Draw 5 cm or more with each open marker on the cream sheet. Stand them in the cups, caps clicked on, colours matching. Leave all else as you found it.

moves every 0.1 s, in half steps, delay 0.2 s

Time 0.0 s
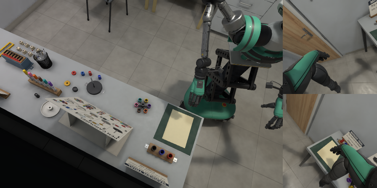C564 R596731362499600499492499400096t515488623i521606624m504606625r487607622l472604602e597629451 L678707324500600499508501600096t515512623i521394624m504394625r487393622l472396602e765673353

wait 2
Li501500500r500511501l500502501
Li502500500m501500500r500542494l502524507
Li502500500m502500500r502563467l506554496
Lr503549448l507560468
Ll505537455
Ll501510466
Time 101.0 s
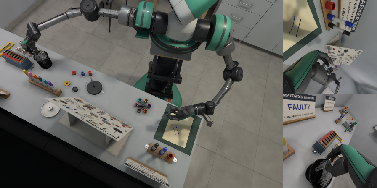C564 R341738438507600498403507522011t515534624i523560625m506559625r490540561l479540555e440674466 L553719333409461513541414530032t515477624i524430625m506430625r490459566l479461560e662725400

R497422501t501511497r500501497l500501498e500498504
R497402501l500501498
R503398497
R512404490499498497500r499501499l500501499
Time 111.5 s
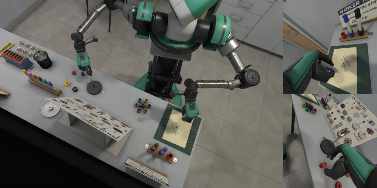C564 R429751418500600500526500403034t514522624i524571625m507572625r490540566l479539560e466687507 L579740333499600500475500597011t516466624i524440626m506440625r490458558l478459552e658695373

R499534502t501507500i500491500m500492500 L504526491
R499524502t500511500i500489500m500489500 L504522489
Rt500510500i499494500m500493500 L507512477
R500504500t500503500i499496500m500495500 L510510467
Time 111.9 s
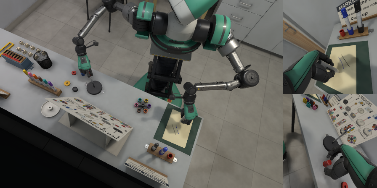C564 R428760418500600500526500403029t515525624i524568626m507569625r490540566l479539560e465689505 L579748331498600499475500597011t516466624i524440626m506440625r490458558l478459552e659697374

Rt500498500i500499500m499500500 L511506459500500500500
Rt500502499i500496499m500498499l500500499 L513504454
Rt501506498i499496498r500500497l500500497 L512504451
Rm500497499l501500497 L511504453
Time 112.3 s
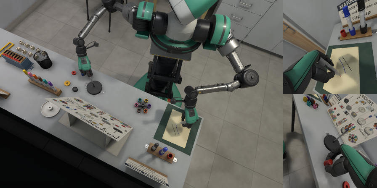C564 R428762418500600500526500403015t515531624i524561626m506561625r490540566l479539560e464690505 L581749326498600500475500597012t515468624i524441625m506441625r490458558l478459552e659697374

Rr500500497 L513504454
Rt500504499r500500497l501501498 L513504456e498492495
Ri500497500l500500498 L510504463
Rr500500497l500500498 L507504475
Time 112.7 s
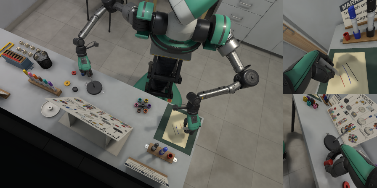C564 R428762418500600500526500403013t515532624i523560625m506560625r490540563l479539557e464690505 L583749317498600500475500597012t515468624i524441625m506442625r490458558l478459552e658697373

Rr500501498l500501498 L505504487
L503504493
hold
Rt501505499i499497499m500497499r499501499l500500499
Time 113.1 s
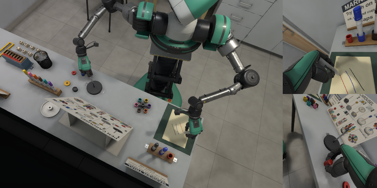C564 R428762418500600500526500403013t515532624i524560626m506560625r490540560l479540554e465690505 L584749311498600500475500597012t515468624i524441625m506442625r490458558l478459552e658696372

hold
Rr500501499
Rr500501499
R501494498 L501500498t503492498m500501500
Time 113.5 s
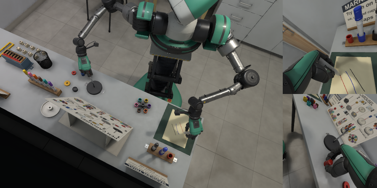C564 R428762418500600500526500403013t515532624i523559625m506560625r490541559l479541553e465690505 L584749311498600499475500597012t515468624i524441625m506442625r490458558l478459552e657696372

R501486498 L501492498
R501468498 L501482498
R502444501 L502468501
R502420501 L500460500t500495499m500501500r500500501
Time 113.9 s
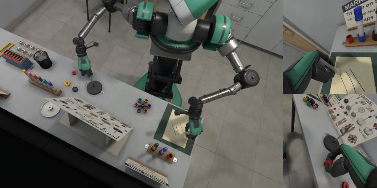C564 R428761418500600500526500403013t515532624i523559625m506560625r490542558l478541552e465689505 L584749311498600499475500597012t516467624i524440626m506441625r490458558l478459552e657696372

R502406501e507482509 L499458502l501500501
R507404492503502497500e502486505 L494462504502498505500m500501499
R518414481505508491500e493480497 L485464505507496511500t500495499r500500501
R532428461508516484500e478476485 L472468511513492522500
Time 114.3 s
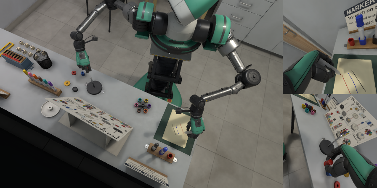C564 R428746418500600500526500403013t515532624i523559625m506560625r490542558l478541552e466686507 L585742311498600499475501597012t516467624i524440626m506441626r490458558l478459553e658693372

R549446444511522476500 L459472519521488534500
R560458431515528471500 L448478523527484542500
R567464425516532468500 L444478524528482545500
R568464423517532466500 L443478526527482547500e496510500
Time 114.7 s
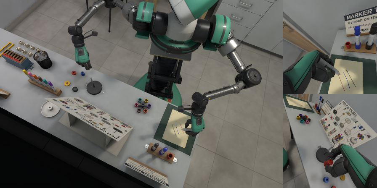C564 R433732412507600503519502402013t515532624i523559625m506560625r490542558l478541552e463681505 L580736313487599505472492596012t516467624i524440626m506441625r490458559l479459553e657692371

R568466423517532466500 L443480526529482547500
R568466423516534468500t500506499i500497499 L443480526529482547500
R570466424516534468500 L443482527529482547500
R569466426516534468500e463498435 L442482529529482547500
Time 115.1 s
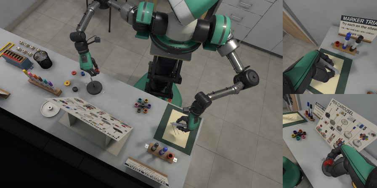C564 R447725397531595511499511401013t515532624i523559625m506560625r490542558l478541552e453677495 L568731318455587519468464588012t516467624i524440626m506441625r490458559l479459553e656695371

R569466426516532468500 L440482529529482547500
R567466425516532468500 L440482529527482549500
R569468426516534468500 L440482529527482549500t500494498
R568468427516534468500 L442480529529482547500t500492498i499504499m500503500r500500499
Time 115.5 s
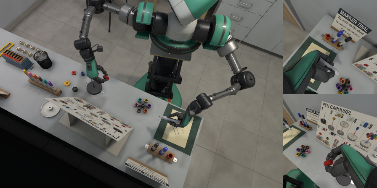C564 R464716380556582511479527406013t515532624i524559625m506560625r490542558l478541552e445675482 L553726325424559528475434571012t516467624i524440626m506441625r490458559l479459553e655701373

R570466428516534468500 L443476527529482547500t500493498e492534516
R569468426516534468500 L441472527529482547500m500503499l500500499
R567470425516534468500 L441472527527482547500t501493498i499505498r500500499
R561472423516532468500 L443472527527484547500
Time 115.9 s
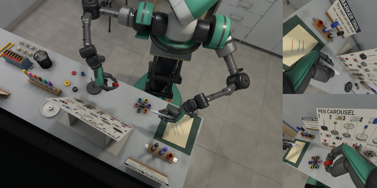C564 R479709365575566505467544417013t515532624i524559625m506560625r490542558l478541552e440674467 L540720331406525525493416554011t515466624i524440626m506441626r490458559l479459553e654709377

R555474422516530470500 L445472526526484544500
R545478432512526475500 L453476523522486538500
R531484452510520480500 L464484516515490527500
R517490472504514489500 L479490509509494516500
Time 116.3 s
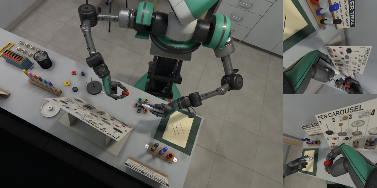C564 R492703349588547494462561431013t515532624i524559625m506560625r490542558l478541552e439674451 L528713336402489515516409538011t516467624i523440625m506441625r490458558l478459553e650717381

R507496488502506494500 L492494505503496508500
hold
L502500501500500500500
hold
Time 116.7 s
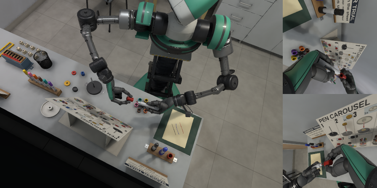C564 R497700341591539487462568438013t515532624i524559625m506560625r490542558l478541552e439674445 L523710338404475509527409532011t516467624i523440625m506441625r490458558l478459553e647722383

hold
R504500501499500502500t501508498i499496499m500496499
R506500500499502504500t501514496i499494498m499494498
R511500498499502504500t502517494i499492497m499492496r500500499l500501499
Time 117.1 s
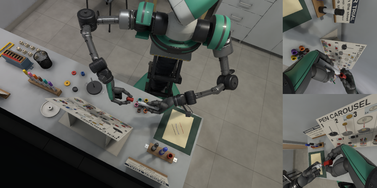C564 R497700341591539487462568438013t515532624i524559625m506560625r490542558l478541552e439674445 L523710338404474509527409531011t516467624i523440625m506441625r490458558l478459553e647722383

R517500496500502504500t502517494i499491497m499491496
R521502495500502506500r500501498
R524504494i498491497
R525508497
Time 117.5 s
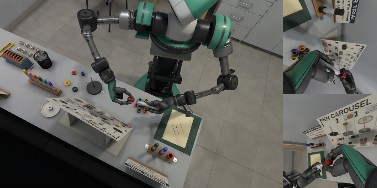C564 R498701341590541486460567438011t515533624i524559625m506560625r490542557l478541552e439674444 L523710338404475509527409531011t516467624i523440625m506441625r490458558l478459553e647722383

R527512497
R527512497
R525512497502500501500
R523512496502498501500e501494485
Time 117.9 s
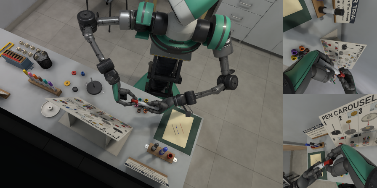C564 R504702340589543485458566438010t515534624i524558625m505559625r490543556l478542551e439674441 L523710338404475509527409531011t516467624i523440625m506441625r490458558l478459553e647722383

R521510495t500515495
R519506496
R517506500500498500500
hold
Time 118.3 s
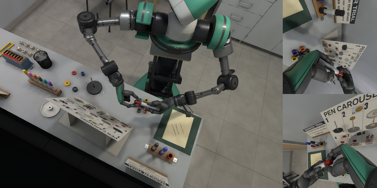C564 R508704339589543486458566438010t515534623i524558625m505560625r490543556l478542551e440674438 L524711337404475508526409531011t516466624i523440625m506441625r490458558l478459553e648722383

hold
hold
L490494503t501489497i499507498m500505498
L488492504t501484495i499509497m500507497r500499499l500499499
L483490504r500499498
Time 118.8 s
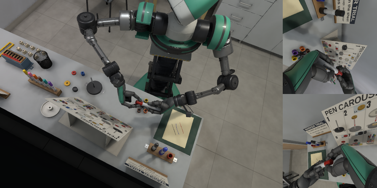C564 R509705338589543486458566438010t515534623i524558625m505560625r490543556l478542551e440674437 L524711337404475508527409531011t515466624i523440625m506441625r490458558l478459553e648722383

L479488505
L474486505t502486495
L472484506
Rt503517494i498491497m501491497 L472484506t501488496i498508498l500500499
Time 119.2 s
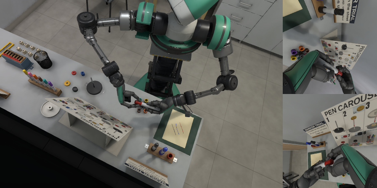C564 R508705338589543486458566438010t514534623i524558625m505560624r490543556l478542551e440674438 L522710337404475508526409531009t515465624i524440625m507441625r490457556l478458551e647722383

Rt503518494 L472484506t501487496
Rt503520493i497490497m500490497 Lt502485495i498509497m499507497
Rm500490497
Ri497490496
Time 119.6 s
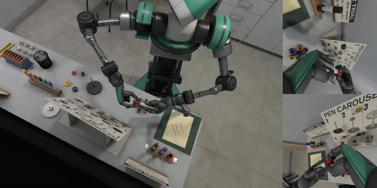C564 R507704338589544485457566438010t515534624i525557625m506559623r490543556l478542551e440674438 L520709337403475508526409531009t515465623i524440626m507441625r490457556l478458551e645722382

Rt502519493
Lm500507497
L480488507t502484495
L477486509
Rt502521492
L476486508
L476486508
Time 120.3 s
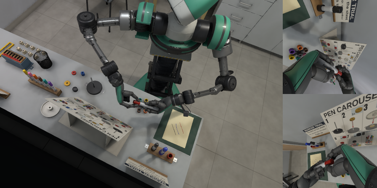C564 R507704338589544485457566438010t515534624i524558625m506559623r490543556l478542551e440674438 L520709337403476508526409531009t515465623i524440625m506442624r490457556l478458551e644722381

Rt502522492i497488496m500489497
Rt502523491
hold
Rt502522492
Rt502521493i498489496 Lt502487496m500507498
L485490507t501489497i499507498m500505498e492494493
Rt502519493i498490496m500490498 L493494506t501491497i499506498
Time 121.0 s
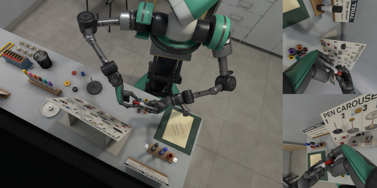C564 R507704338589544485457566438009t515534623i524558625m505560623r490543556l478542551e440674438 L520709337403476508525409531009t515465623i524440625m506441624r490457556l478458551e644722381

Rt502518493m500491498 L507498505t501492498m500504499
Rt502517494i498491497 L516504504i499505498
Rt502516495i498492497m501492498 L522508500t501493499i499505499m500504499
Rt501515495 L524510498
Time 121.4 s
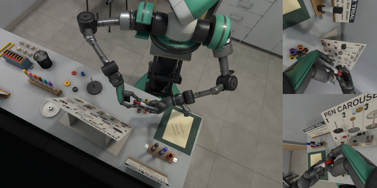C564 R508705338589544486458566438009t515534624i524557625m505559624r490543556l478542551e440673438 L521709337403475508526409531010t515465623i524440625m506441625r490457556l478458551e646721382

Rt501514496i498493498m500493498 L527512497t501494498
Rt501512496i498494498m500494497 L527512497i499504499m500503499l501500501
Rt501510497i498495498m500495498 L523512496t500495498i499503499m500501499r500500501
Rt500507498i498496498m500496498l500500499 L518510498t500496499i499502499r500501502l501501502
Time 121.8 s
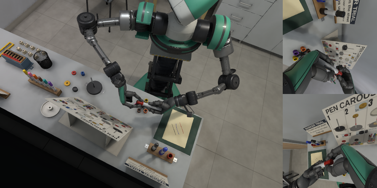C564 R510706339589543487459566438010t515533624i525558625m506560625r490543556l478542551e440674437 L526711337404474509527409531011t515467624i524440626m506442625r490457556l478458551e650722384

Rt500506499m500496499 Lr500501503l501501503
Rt500506498i499496499l501500500 Lt500493499i500504499
Rt500509498 Lt501492498l500500501
L503502499t501492498i499505499m500502500r500500499l500500499
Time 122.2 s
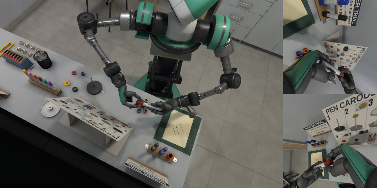C564 R510706339589543487459566438011t516533624i524558625m506560625r490543556l478542551e440674437 L529713337404474509527409531012t515467624i524439626m506442625r490458558l479459552e652722386

Rt500507498 Lt501494498
Rt500505498i499497499m500497498r500499501l500500501 L503500499t500497499i499502499m500501499
Rt500504499i499498499m500497499r500499502l500499502 Lt500500501i501500500m500500499r500500501l500500501
Rt500503499m500498499r500499503l500499503 L500500500t500501500i501499500m500499500
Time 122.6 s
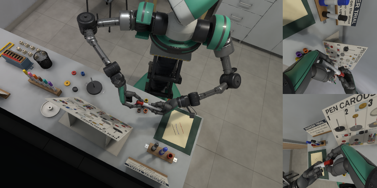C564 R510705339589543487459566438012t515532625i524559626m506560625r490543556l479542551e440674437 L529713337404474509527409531011t515467624i524440626m506441625r490458559l478460553e652722386

Rt501507498i499497499m500497499 L500500500t500501500i500498500m500498500
Rt501509497i499496499m500496498r499500500l501500500 L504502500t500502499i500497500m500497500
Rt501511497i499495499m500495498r500501498l500501498 L516506497t500502500i500497500m500496500
Rt500511497 L536514496t500507500i500492500m500491501r500500502l500500502
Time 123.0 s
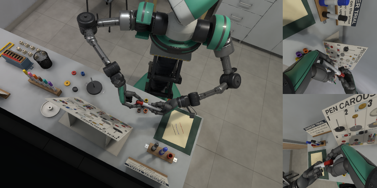C564 R510705338589543487458566438012t515531624i524559625m506559625r490542559l478541554e440674437 L529713337404475509527409531014t514469625i525438626m506440625r490458559l478460554e652722386

Rr500501498 L562526494t501507500m500492500l501502503
R501500498i499495498 L581532490501502503500i499495499r500500503
R502500494499498502500t500510497 L589530486501504509500m500498500l501501503
R506502479496494511500t500509497l500500499 L573518487499506515500r500500502
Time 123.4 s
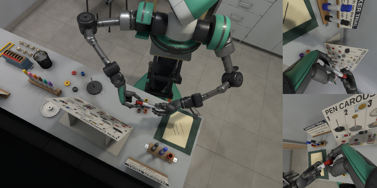C564 R510705338589543487459566438011t516532624i524559626m506559625r490543557l478542552e440674437 L536716336404475509527409531028t515475625i524431626m506432625r490458561l478460556e657721389

R508506456491488522500 L550504487499506521500r500500502
R512508430487482534500t500510497 L527494491499506519500l500500501
R517510410484478543500t500511497 L511494493501504513500r500501501
R527510406480474548500l501500500 L503496497500502506500
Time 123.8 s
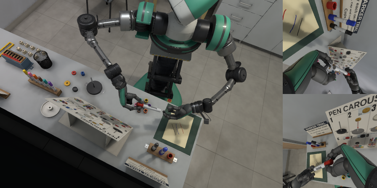C564 R511706334586549489457561434011t516532624i524558625m506559625r490543556l478542551e441673432 L551720334407466512536412531032t515477624i524429625m506430625r490458564l479461558e664723397

R540510412479472550500m500494498 L500498500r500501501
R557506429479474550500
R577500448478474552500e566468416
R596496461478474552500e572462423
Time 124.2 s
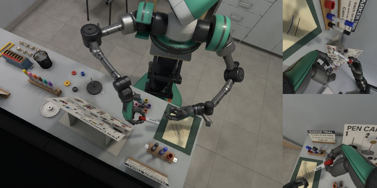C564 R515709317568573496454538420011t515532624i524558625m506559625r490543556l478542551e450671412 L552719333409461513542414530032t515477624i524429625m506430625r490459565l479461559e663724399

R606494469478474552500e579464427
R609496473478474552500e588470431
R608496475479472550500e594472437
R608496475479472550500e602472445
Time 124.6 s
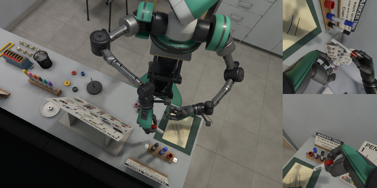C564 R529710308544590495460514409011t515532624i524558625m506559625r490543556l478542551e464665396 L552718333409461513542414530032t515477624i524429625m506430625r490459566l479461559e663724399

R607500476479474550500e608476453
R600500474480476548500e614482460
R586504471482478542500e602488472
R558512464486482531500
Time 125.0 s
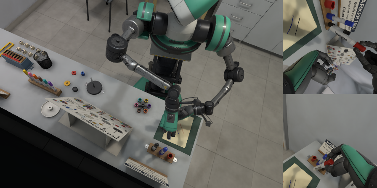C564 R552710302507599485481487403011t515532624i524558625m506559625r490543556l478542551e485660384 L552719333409461513542414530032t515477624i524429625m506430625r490459566l479461559e663725399

R525522456491488518500
R498528450495494509500
R481534450
R478528455t501510497i499496499
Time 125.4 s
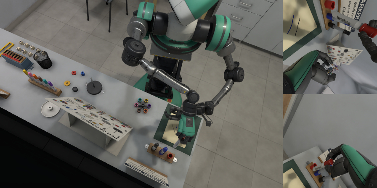C564 R565712294487596475498475403011t515532624i524558625m506559625r490543556l478542551e502660380 L552719333409461513542414530032t515477624i524429625m506430625r490459566l479461559e663725399

R482520468
R490512481
hold
hold
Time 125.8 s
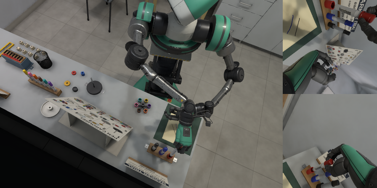C564 R561718285486596475499474403011t516532624i524559626m506559625r490543556l478542551e506665378 L552719333409461513542414530032t515477624i524429625m506430625r490459566l479461559e663725399

hold
R499502502496500499500t500508498i499497499m499495498
R500508504494500500500m500496498
R502512507494500500500t499507498m500496498
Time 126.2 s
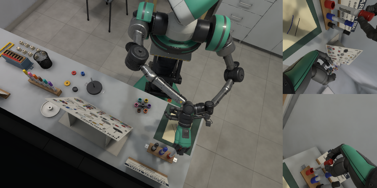C564 R561718284486596474499474404011t516532624i524559626m506559625r490543556l478542551e506666378 L552719333409461513542414530032t515477624i524429625m506430625r490459566l479461559e663724399

R503514510494500500500
R503512508498500499500
R502512507
R502508505503500499500t500506499l500500501
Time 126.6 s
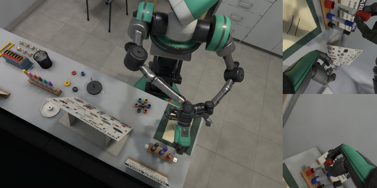C564 R561720285486594470499470405012t516532624i524559626m506559625r490543556l478542551e504666378 L552719333409461513542414530032t515477624i524429625m506430625r490459566l479461559e663725399

R501506503505500498500
R497504492511500493500e507500498
R491506479519500490500
R487508472523500490500
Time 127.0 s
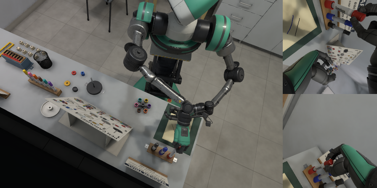C564 R561723286487595472499471404012t515532625i524559626m506559624r490543556l478542551e504667378 L552719333409461513542414530032t515477624i524429625m506430625r490459566l479461559e663725399

R488512470523500490500m500497499r500499501
R488516474518500492500i500498499
R492520482511498493500t500506498l501499501
R495522492506498496500
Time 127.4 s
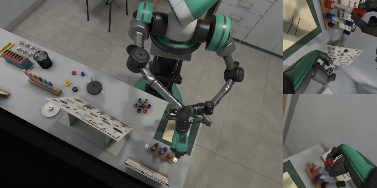C564 R560724282493598484497484401012t515532625i524559626m506559624r490543556l478542552e508670378 L552719333409461513542414530032t515477624i524429625m506430625r490459566l479461559e663724399

R499522497t500507498e504524500
R500518500e502524501
R500516500e500520500
hold
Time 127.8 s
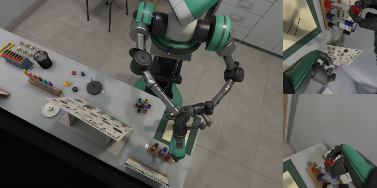C564 R558729279497600492498492400012t515532624i525559625m506559625r490542557l478541552e511674377 L552719333409461513542414530032t515477624i524429625m506430625r490459566l479461559e663724399

hold
hold
hold
R499500502t500505499m500497499
